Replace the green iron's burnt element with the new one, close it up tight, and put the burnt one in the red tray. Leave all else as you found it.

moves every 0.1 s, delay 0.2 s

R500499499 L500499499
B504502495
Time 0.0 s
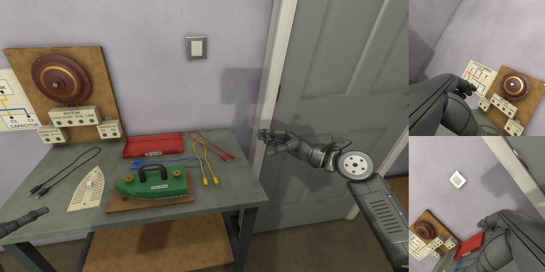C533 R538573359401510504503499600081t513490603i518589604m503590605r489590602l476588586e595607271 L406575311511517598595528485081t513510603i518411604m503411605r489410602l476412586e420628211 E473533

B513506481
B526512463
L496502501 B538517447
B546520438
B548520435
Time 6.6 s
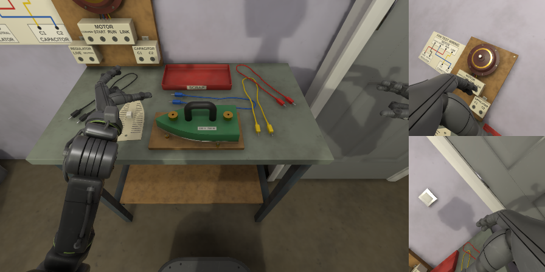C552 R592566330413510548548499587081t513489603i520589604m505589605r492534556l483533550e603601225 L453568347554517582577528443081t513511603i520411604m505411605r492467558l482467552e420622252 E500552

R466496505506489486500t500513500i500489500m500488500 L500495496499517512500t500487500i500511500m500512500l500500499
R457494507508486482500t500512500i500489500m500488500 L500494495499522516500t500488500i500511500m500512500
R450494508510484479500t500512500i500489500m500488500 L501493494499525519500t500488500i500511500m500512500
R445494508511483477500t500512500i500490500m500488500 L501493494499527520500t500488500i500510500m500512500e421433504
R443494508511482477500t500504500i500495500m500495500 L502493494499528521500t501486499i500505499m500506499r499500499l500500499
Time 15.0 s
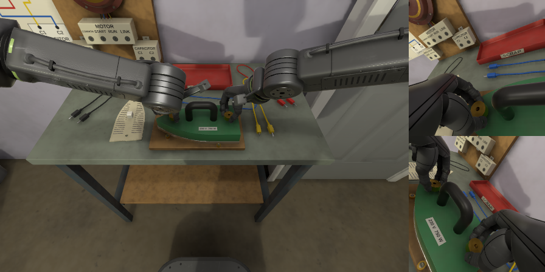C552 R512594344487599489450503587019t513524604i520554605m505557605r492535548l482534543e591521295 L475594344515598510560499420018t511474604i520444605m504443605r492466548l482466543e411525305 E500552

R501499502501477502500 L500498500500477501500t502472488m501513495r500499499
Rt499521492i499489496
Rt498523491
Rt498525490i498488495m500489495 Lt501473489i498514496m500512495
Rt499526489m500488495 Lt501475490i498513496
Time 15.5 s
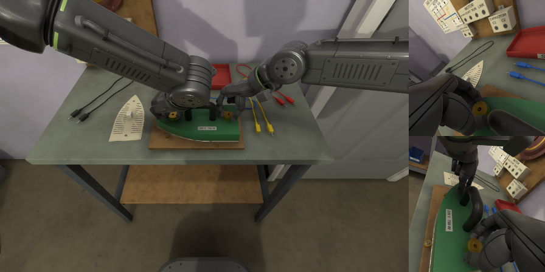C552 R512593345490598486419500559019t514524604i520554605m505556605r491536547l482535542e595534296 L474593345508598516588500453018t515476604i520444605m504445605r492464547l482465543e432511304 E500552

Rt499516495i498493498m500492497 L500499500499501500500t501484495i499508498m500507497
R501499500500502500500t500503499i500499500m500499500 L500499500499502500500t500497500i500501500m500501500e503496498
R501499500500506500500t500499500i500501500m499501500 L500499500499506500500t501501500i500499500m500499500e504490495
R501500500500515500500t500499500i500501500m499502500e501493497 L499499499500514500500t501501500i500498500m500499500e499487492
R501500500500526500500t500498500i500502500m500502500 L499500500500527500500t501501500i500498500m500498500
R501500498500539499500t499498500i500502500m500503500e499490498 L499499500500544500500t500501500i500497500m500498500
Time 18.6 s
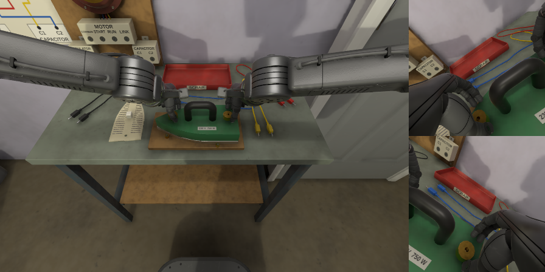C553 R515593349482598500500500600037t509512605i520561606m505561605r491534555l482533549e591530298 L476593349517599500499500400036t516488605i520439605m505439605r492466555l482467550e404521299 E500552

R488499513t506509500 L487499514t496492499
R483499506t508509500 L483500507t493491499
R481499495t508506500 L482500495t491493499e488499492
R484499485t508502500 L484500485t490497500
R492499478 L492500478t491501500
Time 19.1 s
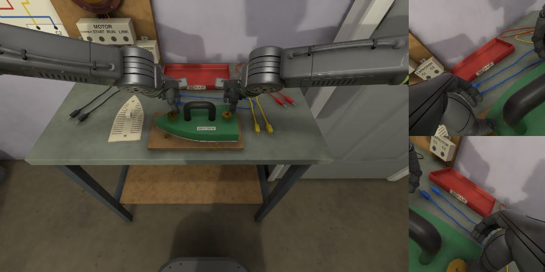C553 R512593355482598499499501600029t509519604i520561606m505561605r491534555l482533549e587530300 L474593355517599500500500400030t520482604i520439605m505439605r492466555l482467550e403522298 E500552

R501499476t503495500 L501500476t493505501
R509499480t499492501 L509500479t496508501
R514500485t496490501 L513499485t499508501
R516500494t493491501 L515499494t503508501
R516500503t492493501 L515499502t505505501
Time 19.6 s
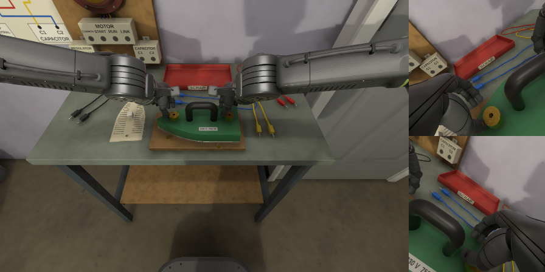C553 R511593347483598500500500600026t521523604i520561606m505561605r491534555l482533549e589530300 L472593347517599500500500400027t506479604i520439605m505439605r492466555l482467550e401521296 E500552

R512500512t492498500 L512500511t506502501
R507500518t494501500e498499501 L506500517t506499500e512499507
R500500520t496505500 L500499521t505495500
R494499520t499507500 L493499521t503491500
R487499514t502510500 L487499515t500487499
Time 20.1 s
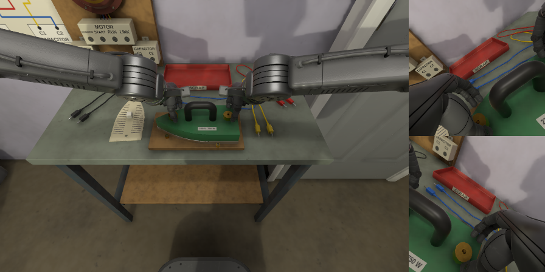C552 R515593350482598499500501600040t509509605i520561606m505561605r491534555l482533549e590530299 L477593350517599500499500400041t513493605i520439605m505439605r492466555l482467550e404521299 E500552

R483499506t505510499 L482500507t495485499
R482499494t506506499 L481500495t492489499
R485499485t506502500 L484500485t490495499
R493499478t506498501 L493499478
R501499476t505494502 L502499477t495503500
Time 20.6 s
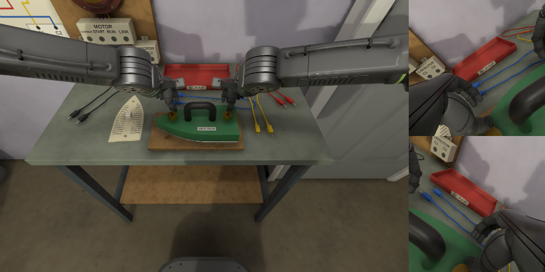C553 R510593354483598499500501600025t510524603i520561606m505561605r491534555l482533549e586530301 L472593353517599500500500400024t516476604i520439605m505439605r492466555l482467550e401522296 E500552

R509500479t502489502 L509499480t498505501
R514500484t497486502e512498492 L513499485t500508502e508496504
R516500493t493486502 L516499494t503509502
R516500502t491490501 L516499503t506508501
R513500511t491495500 L513499512t507504501
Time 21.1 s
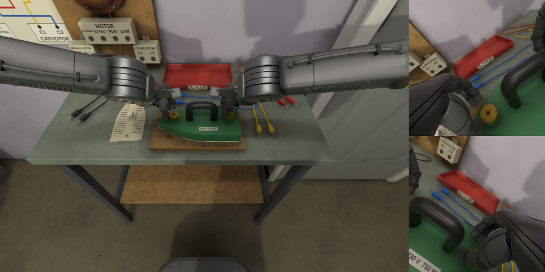C553 R511593347483598500500500600027t521522604i520561606m505561605r491534555l482533549e589530300 L473593347517599500499500400025t506477603i520439605m505439605r492466555l482467550e400521296 E500552

R507500518t494500500 L507499518t507500500
R500499520 L500499521t506495500
R494499519t499506500 L493500520t503492499
R488499513t503508500 L487500515t499488499
R483500505t505508500 L483500506t495490499
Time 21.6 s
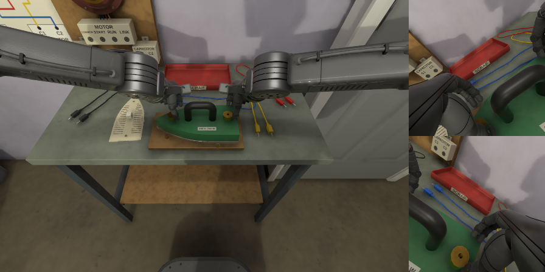C552 R515593351483598499500500600040t508509605i520561606m505561605r491534555l482533549e590530299 L477593351517599500499500400040t516492605i520439605m505439605r492466555l482467550e404521299 E500552

R483499494t507506500 L482500495t492491499e488499491
R485499485t508503500 L485499486t491496500
R492499478t509499500e499495499 L492499479t492501500
R500499475t507494501 L500499476t493505501
R507500477t504489502 L508500478t495509502
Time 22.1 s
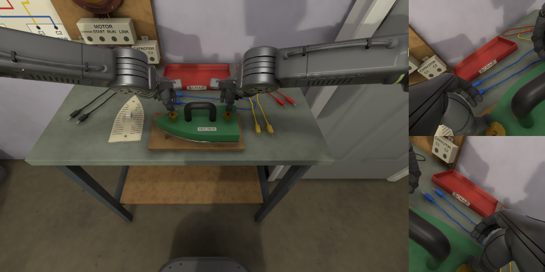C553 R510593353483598499500501600023t509525603i520561606m505561605r491534555l482533549e586530301 L472593353517599500500500400023t516475603i520439605m505439605r492466555l482467550e401521296 E500552

R512501481t499486502 L512500482t499512502
R511501487t495485502 L511500487t502511502
R508500491t492489501 L508499492t505507501
Rt494495501 L503499495t504502500
Rt497502500r500500501l501500501 Lt503499500
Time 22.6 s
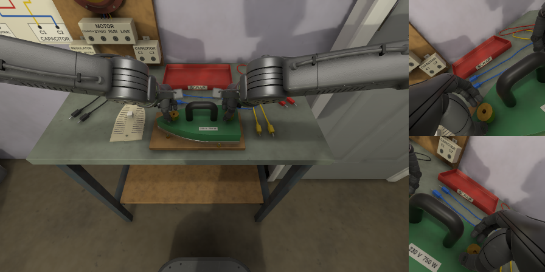C552 R512592346483598500500500600032t518517604i520561606m505561605r491534555l482533549e590529299 L474593346517599500499500400031t508483604i520439605m505439605r492466555l482467550e401521296 E500552

Rt499505500 Lt502497500
R500500498 Lt501498500
hold
hold
R500500500 L500500501
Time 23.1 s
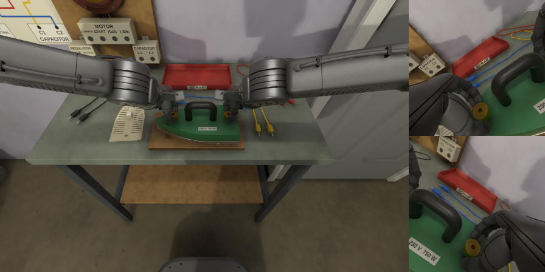C553 R512593345483598500500500600032t513517605i520561606m505561605r491534555l482533550e590529298 L474592345517599500499500400031t512483605i520439605m505439605r492466555l482467550e400521296 E500552

R500500503 L500500503
R502500505 L503500505
R507500507 L507500507
R509499511 L509499511
R509499516t499503500 L508499516
R503499520t499505500 L503500520t501495500e509500506
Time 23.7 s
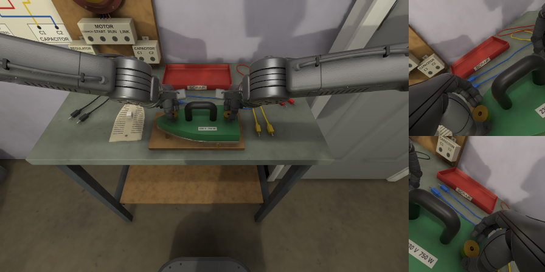C552 R514593347483598500500500600034t513514605i520561606m505561605r491534555l482533550e591529298 L475593347517599500499500400033t512485605i520439605m505439605r492466555l482467550e403521298 E500552

R497500522t500509499 L497500522t501491499
R490500518t502512499 L490500518t499488499
R484500511t506512499 L483500512t495486498
R482499500t506508499 L481500501t493489498
R483498489t504502500e490496505 L483499489t493494499
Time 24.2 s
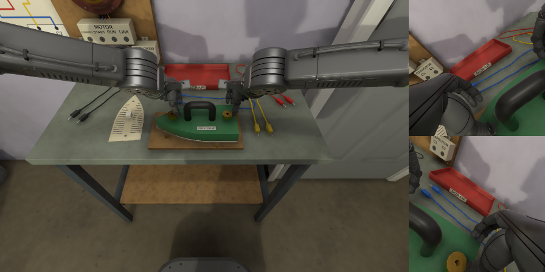C552 R514593354482598499500501600033t508516604i520561606m505561605r491534555l482533550e588530300 L476592354517599500499500400036t519487605i520439605m505439605r492466555l482467550e404521299 E500552

R490498481t501497501e496495501 L491498481t497500500
R499499477t500494501 L499499477t500504501
R506500478t498492501 L506499479t501507501
R512501482t496488502 L511500482t503509502
R513500486t493487501 L512499486t505510502
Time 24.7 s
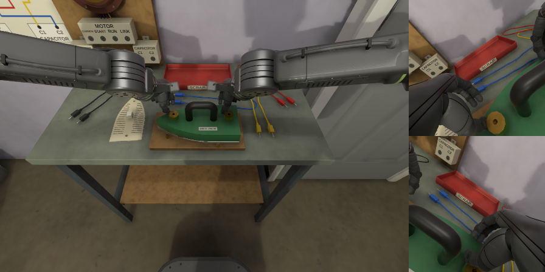C553 R509592350483598500500500600022t517527603i520561606m505561605r491534555l482533550e586529301 L471592350517598500499500400023t510475603i520439605m505439605r492466555l482467550e400521295 E500552

R511500489t491491501 L510499489t507507501
R506500493t493496500 L505499494
R501500496500500500500t499502500 L501500496t500499500
Rt502504500 Lt499497500
Lt498497500
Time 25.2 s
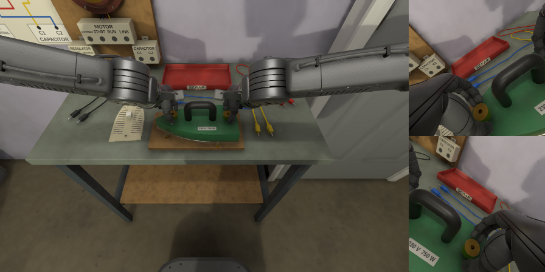C553 R512592345482598500500500600036t510513605i520561606m505561605r491534555l482533550e590529299 L474592345517599500499500400034t514486605i520439605m505439605r492466555l482467550e400521296 E500552

Rt502503500
hold
hold
R500500502 L500500502
R501500504 L501500504
R505500506 L505499507e509497505
